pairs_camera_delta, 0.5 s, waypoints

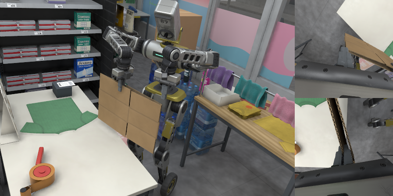R -143 -49 1448, -15 87 48, 68 -26 68, 3. L 77 -7 1242, -12 88 46, -87 -31 38, 0. Base. Camera 956, 12 -88 -46

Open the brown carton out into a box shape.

R: position x=-1 y=+1 z=-1 rotation rx=+0.0 ry=+0.1 rz=-0.2 grip=+1 | L: position x=-2 y=+3 z=-1 rotation rx=+0.2 ry=+0.1 rz=-0.1 | base forward=+115 left=+0 turn_left=+0.0
